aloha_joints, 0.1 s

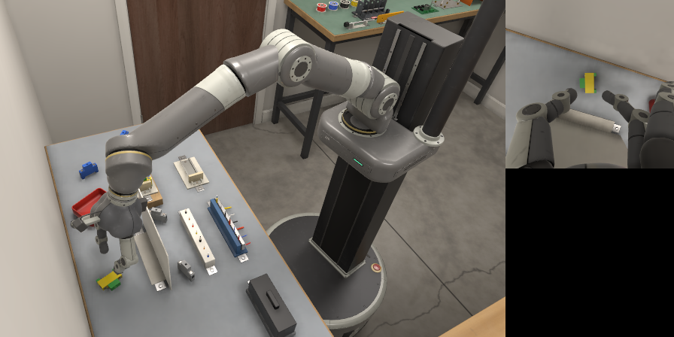R joints 5 55 2 59 -14 57 66, 854 -47 992, 29 2 -96, 8 -100 0, 45, tips 0 -35 176, 30 122 160, 0 33 178, -30 125 157. Torso joints 808. Camera 983 539 1831, -49 -53 -70, -79 61 9
[0.093, 0.962, 0.038, 1.034, -0.250, 0.993, 1.146, 0.30, 0.000, -0.035, 0.176, 0.030, 0.122, 0.160, 0.000, 0.033, 0.178, -0.030, 0.125, 0.157, 0.808]

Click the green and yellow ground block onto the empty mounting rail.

[0.078, 1.028, 0.033, 0.983, -0.238, 0.962, 1.173, 0.30, 0.000, -0.036, 0.176, 0.030, 0.125, 0.156, 0.000, 0.034, 0.178, -0.030, 0.125, 0.157, 0.808]
